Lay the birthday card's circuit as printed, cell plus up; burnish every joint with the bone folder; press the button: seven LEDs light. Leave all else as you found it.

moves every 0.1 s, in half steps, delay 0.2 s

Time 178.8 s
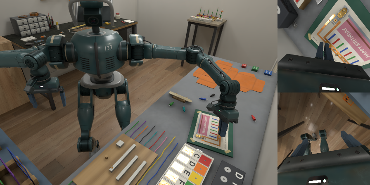C535 R405629406500600500401500488110e334587430 L595652387501595469491531595006e577596476

hold
hold
hold
hold
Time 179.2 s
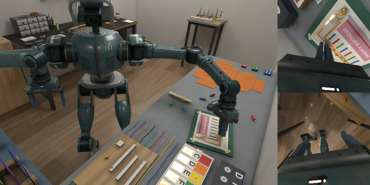C535 R405630406500600500401500488110e334587430 L595652387501595469491531595006e577596476

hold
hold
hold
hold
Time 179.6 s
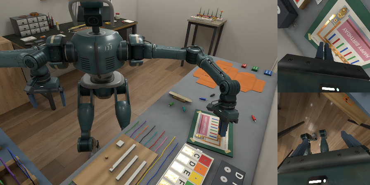C535 R405630406500600500401500488110e334587430 L595652387501595469491531595006e577596476

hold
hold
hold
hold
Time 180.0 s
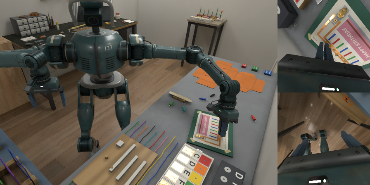C535 R405629406500600500401500488110e334587430 L595652387501595469491531595006e577596476

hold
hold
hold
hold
